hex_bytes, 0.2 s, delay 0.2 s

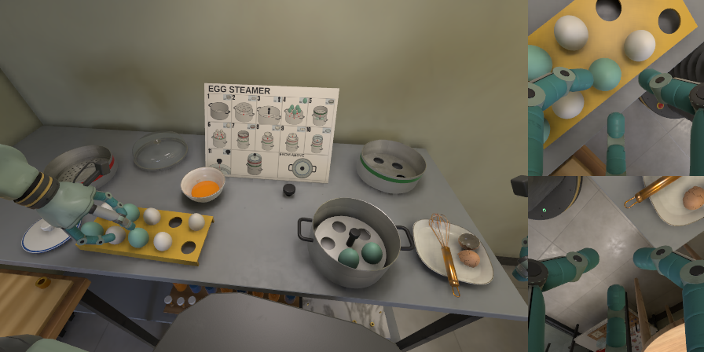R 416 347 152, 0 100 0, 98 0 18, 36, tips 0 -26 146, 22 13 147, -22 13 147. L -327 444 299, 38 90 19, 90 -33 -28, 46, tips 0 31 147, 27 -16 147, -27 -16 147. Base. Head 14 44. Camera 565, 0 70 72, 100 0 0

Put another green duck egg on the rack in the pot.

806803802800800800C02800800800800800800800800800805803803800800800AD4800800800800800800800800800800800800800800
